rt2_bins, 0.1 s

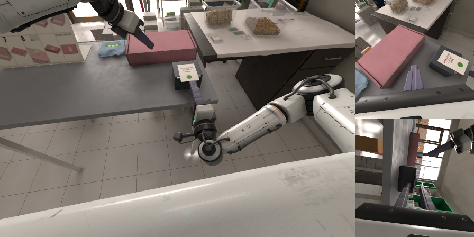R 499 -135 874, 100 -5 0, 0 0 100, 32. L 703 4 948, 41 -49 -77, -76 -65 0, 0. Base. Head -10 56. Camera 140 -12 1219, 55 -10 -83, -18 -98 0

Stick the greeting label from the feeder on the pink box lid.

0 131 128 128 128 128 128 200 128 128 128 128 128 128 247 128 128 128 128 128
